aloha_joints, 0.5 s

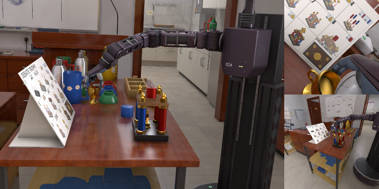R joints 91 56 -105 65 65 -53 57, 608 -446 882, 0 0 -100, 82 -58 0, 52, tips 13 6 105, 20 71 106, 5 70 105, -9 35 47, -18 35 43. Torso joints 612. Base. Camera 1564 816 1245, -69 -68 -23, -71 70 5
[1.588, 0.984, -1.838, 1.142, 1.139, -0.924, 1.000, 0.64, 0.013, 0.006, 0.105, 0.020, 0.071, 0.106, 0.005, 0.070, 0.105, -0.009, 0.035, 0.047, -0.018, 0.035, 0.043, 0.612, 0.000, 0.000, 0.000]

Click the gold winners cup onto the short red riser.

[1.589, 0.982, -1.839, 1.143, 1.137, -0.926, 1.002, 0.46, 0.014, 0.022, 0.104, 0.019, 0.064, 0.105, 0.005, 0.061, 0.104, -0.009, 0.035, 0.047, -0.018, 0.034, 0.043, 0.612, 0.021, 0.089, -0.147]
